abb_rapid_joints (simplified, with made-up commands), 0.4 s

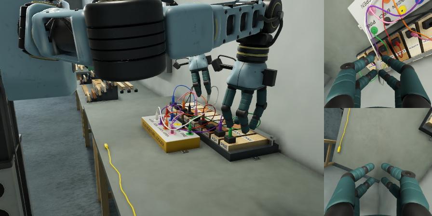R joints 79 75 -73 102 94 -97 3, 445 -363 228, -4 8 -100, 91 42 0, 14, tips 19 -15 131, 19 15 131, -19 15 131, -19 -15 131. L joints 95 20 -97 77 91 -74 -66, 569 36 208, 18 -13 -98, 55 84 -1, 14, tips 19 15 131, 19 -15 131, -19 -9 130, -19 9 130. Torso joints 735. Base. Camera 95 -830 419, 32 91 -27, 94 -34 -2
T_ROB_R: MoveAbsJ [79.3,74.5,-73.2,102.5,93.6,-96.7,3.1], v10, fine, tool0;
T_ROB_R: g_MoveTo 13.9;
T_ROB_R: Set_thumb [18.6,-15.3,130.9];
T_ROB_R: Set_index [18.6,14.8,131.2];
T_ROB_R: Set_middle [-18.6,14.9,131.3];
T_ROB_R: Set_ring [-18.6,-15.3,131.3];
T_ROB_L: MoveAbsJ [95.3,19.9,-97.4,77.0,91.3,-73.9,-65.7], v10, fine, tool0;
T_ROB_L: g_MoveTo 13.6;
T_ROB_L: Set_thumb [18.6,14.9,131.5];
T_ROB_L: Set_index [18.6,-14.9,131.1];
T_ROB_L: Set_middle [-18.6,-9.1,130.2];
T_ROB_L: Set_ring [-18.6,8.7,130.1];
Set_torso [735.3];
Set_base [0.0,0.0,0.0];

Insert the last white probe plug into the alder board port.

T_ROB_R: MoveAbsJ [78.9,74.7,-73.4,102.6,93.4,-96.0,3.0], v10, fine, tool0;
T_ROB_R: g_MoveTo 14.1;
T_ROB_R: Set_thumb [18.6,-14.9,131.6];
T_ROB_R: Set_index [18.6,15.0,131.3];
T_ROB_R: Set_middle [-18.6,15.7,131.2];
T_ROB_R: Set_ring [-18.6,-15.2,131.3];
T_ROB_L: MoveAbsJ [86.9,23.5,-99.3,76.5,84.7,-60.8,-74.9], v200, fine, tool0;
T_ROB_L: g_MoveTo 13.5;
T_ROB_L: Set_thumb [18.6,15.0,131.5];
T_ROB_L: Set_index [18.6,-15.4,131.3];
T_ROB_L: Set_middle [-21.6,-0.1,126.2];
T_ROB_L: Set_ring [-20.6,-0.4,126.0];
Set_torso [739.4];
Set_base [-0.1,0.2,0.0];
